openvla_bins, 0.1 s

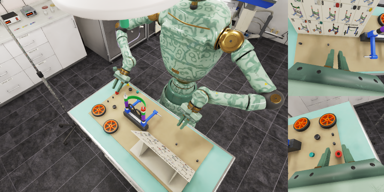R -199 -51 1190, -48 85 23, -73 -53 43, 37. L 202 162 922, -40 78 47, -60 -62 51, 14. Base. Camera 958, -2 -62 -78

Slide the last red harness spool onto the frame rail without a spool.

128 129 129 128 128 128 87 128 128 128 128 128 128 31 128 128 128
